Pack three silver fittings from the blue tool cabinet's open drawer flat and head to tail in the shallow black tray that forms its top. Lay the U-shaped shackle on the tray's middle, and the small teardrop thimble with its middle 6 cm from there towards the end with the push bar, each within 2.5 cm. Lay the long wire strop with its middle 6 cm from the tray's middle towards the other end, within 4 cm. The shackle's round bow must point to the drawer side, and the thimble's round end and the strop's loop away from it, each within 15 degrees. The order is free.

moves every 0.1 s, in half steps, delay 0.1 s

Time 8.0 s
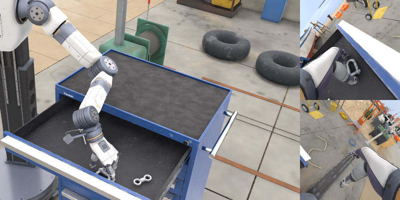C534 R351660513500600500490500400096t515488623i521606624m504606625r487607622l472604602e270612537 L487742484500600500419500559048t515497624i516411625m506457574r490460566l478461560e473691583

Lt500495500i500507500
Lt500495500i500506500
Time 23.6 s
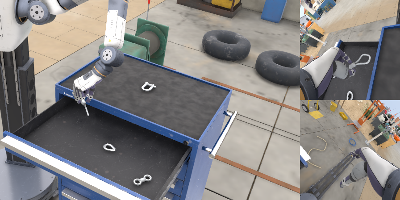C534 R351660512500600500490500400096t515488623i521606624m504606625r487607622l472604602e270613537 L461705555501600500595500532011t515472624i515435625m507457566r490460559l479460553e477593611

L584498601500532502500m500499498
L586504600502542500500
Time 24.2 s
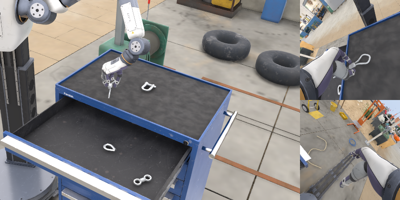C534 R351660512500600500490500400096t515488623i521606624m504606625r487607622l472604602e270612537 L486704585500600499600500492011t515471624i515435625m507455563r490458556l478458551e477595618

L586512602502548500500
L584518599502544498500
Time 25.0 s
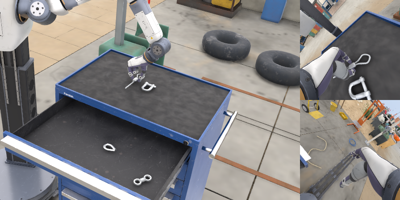C534 R352660513500600500490500400096t515488623i521606624m504606625r487607622l472604602e270613537 L509714612499600500590501456011t515471624i515435625m507455563r490458556l478458551e483605617

hold
L498500500500500498500
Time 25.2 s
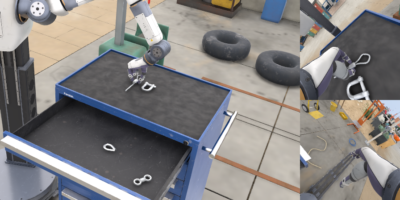C534 R351660513500600500490500400096t515488623i521606624m504606625r487607622l472604602e270612537 L509715612499600500590501456011t515471624i515435625m507455563r490458556l478458551e483605617

hold
hold
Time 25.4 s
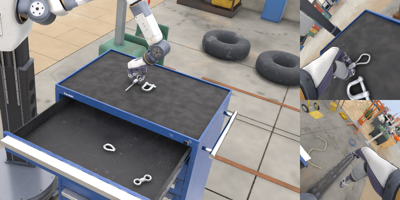C534 R351660513500600500490500400096t515488623i521606624m504606625r487607622l472604602e270612537 L509715612500600500590500456011t515471624i515435625m507455563r490458556l478458551e483605617

L502502500t501485495i503515495
L500504500t500495499i501505499
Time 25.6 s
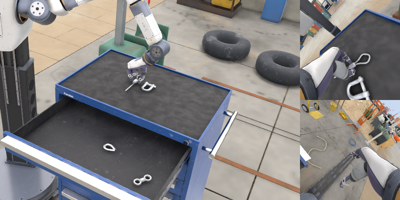C534 R351660513500600500490500400096t515488623i521606624m504606625r487607622l472604602e270612537 L509715612500600500590500456011t515471624i515435625m507455563r490458556l478458551e483605617

Lt500501500i500499500
L500498498t500503500i500497500
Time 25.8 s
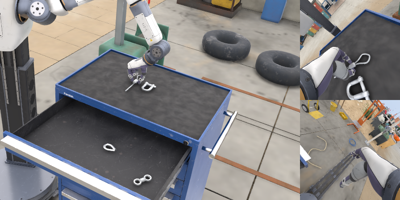C534 R351660513500600500490500400096t515488623i521606624m504606625r487607622l472604602e270612537 L509715612500600500590500456012t515472624i515435625m507455563r490458556l478458551e483605617

L500480494t500504500i500495500
L497460484500498500500t500501500i500499500
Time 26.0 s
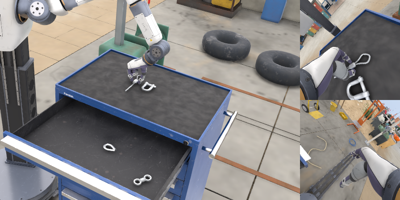C534 R351660513500600500490500400096t515488623i521606624m504606625r487607622l472604602e270613537 L509715612500600500590500456015t515474624i515433625m507455563r490458556l478458551e483604617

L488452446500488500500t500507500i500493500m500501502r500501502l500501501
L476458405500476500500t500509500i500492500m500501506r500501504l500502504e494486492
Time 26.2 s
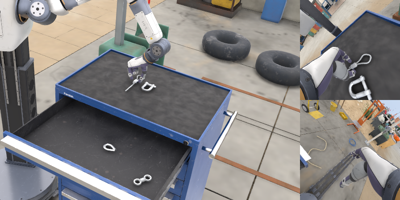C534 R352660513500600500490500400096t515488623i521606624m504606625r487607622l472604602e270612537 L509710610500600500590500457017t515475624i515431625m507455563r490458556l478458551e481601617

L469474375500466500500i500492500m500502507l501503504e503500486
L470486367500458500500i500495500m500501507r500501506l501501505
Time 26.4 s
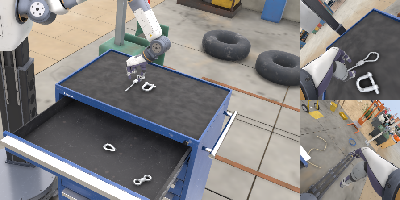C534 R351660513500600500490500400096t515488623i521606624m504606625r487607622l472604602e270612537 L506706599501600500594499466025t515481624i515425625m507457566r490459559l478460553e481601616

L470494369500454502500m499500506
L470496369498452502500r500501505l500500503
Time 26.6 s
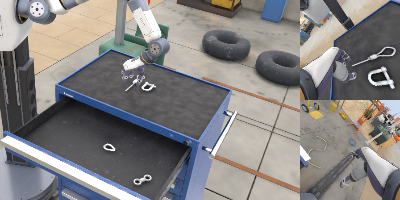C534 R351660513500600500490500400096t515488623i521606624m504606625r487607622l472604602e270612537 L503705585501600500598500480029t515484624i515422625m507458571r490459562l479461556e482602613

L469498373498452500500r500500502
L471502375498452500500m500499501r500500502l500500502
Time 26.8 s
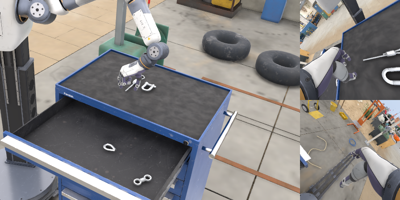C534 R352660513500600500490500400096t515488623i521606624m504606625r487607622l472604602e270612537 L500704572500600500600500497030t515484624i515422625m506457573r490460564l479461558e484604610

L471510375500450500500
L471520371498450500500
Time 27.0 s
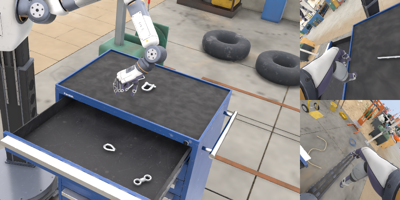C534 R351660513500600500490500400096t515488623i521606624m504606625r487607622l472604602e270612537 L497704560500600500599500514030t515484624i515422625m506457574r490460565l478461559e485606607

L471532371498450500500
L471546377498452498500
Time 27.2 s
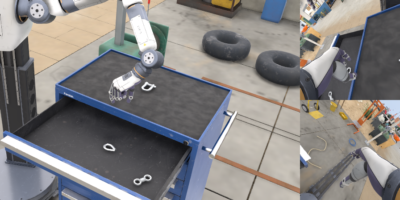C534 R351660513500600500490500400096t515488623i521606624m504606625r487607622l472604602e270612537 L494707547500600500595500531030t515484624i515422625m506456574r490460566l478461559e487610603

L475570393498456498500
L480590413498462500500
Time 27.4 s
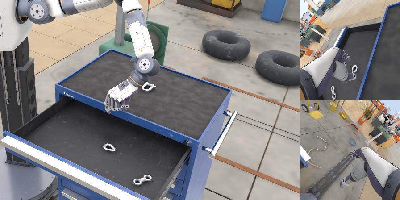C534 R351660513500600500490500400096t515488623i521606624m504606625r487607622l472604602e270612537 L491712535500600501589500546030t515484624i515422625m506456574r490460566l478460559e489615599

L490590446498470500500
L495572474498480498500
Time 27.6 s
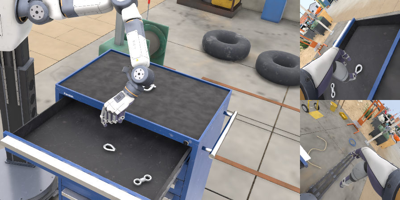C534 R351660513500600500490500400096t515488623i521606624m504606625r487607622l472604602e270612537 L489721527499600501583500556030t515484624i515422625m506456574r490460566l478460559e490623595

L500542494
hold
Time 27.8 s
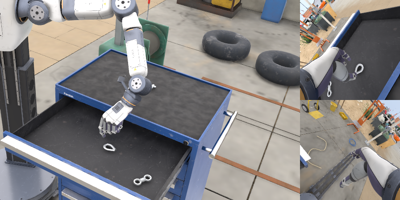C534 R352660513500600500490500400096t515488623i521606624m504606625r487607622l472604602e270612537 L489727525500600500579500561030t515484624i515422625m506456574r490460566l478460559e491626595

hold
L500500500500500500500
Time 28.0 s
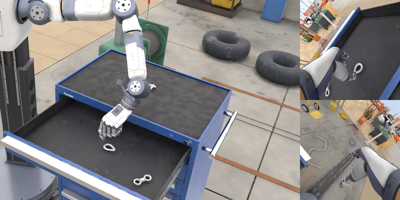C534 R351660513500600500490500400096t515488623i521606624m504606625r487607622l472604602e270612537 L489728525500600500579500561030t515484624i515422625m506456574r490460566l478460559e491626595

hold
hold
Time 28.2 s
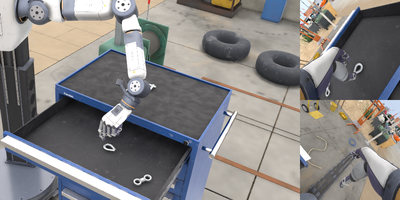C534 R351660513500600500490500400096t515488623i521606624m504606625r487607622l472604602e270612537 L489728525500600500579500562030t515484624i515422625m506456574r490460566l478460559e491627594

L500526498
L498548498
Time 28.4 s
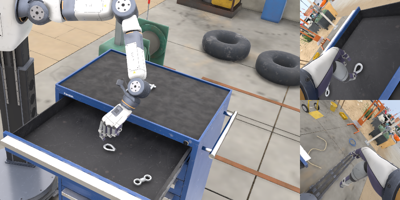C534 R351660513500600500490500400096t515488623i521606624m504606625r487607622l472604602e270612537 L489728525500600500579500562030t515484624i515422625m506456574r490460566l478460559e491628594

L498558500
L502548500
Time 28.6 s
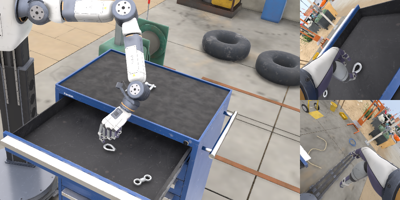C534 R351660513500600500490500400096t515488623i521606624m504606625r487607622l472604602e270612537 L488734525500600500579500561030t515484624i515422625m506456574r490460566l478460559e492633593

L502536500
L500524500t500495500i500505500
